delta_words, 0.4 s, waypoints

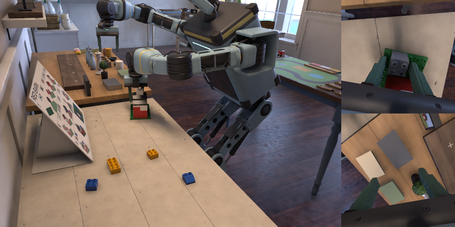R -323 318 1415, 0 100 -1, -100 0 -10, 77. L -158 519 1217, 0 100 0, 99 0 12, 45. Base. Camera 561, 1 44 90, 100 -3 0

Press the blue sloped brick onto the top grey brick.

R right 0 L right 1 up 21 near 3 tipaway 0 B500500500
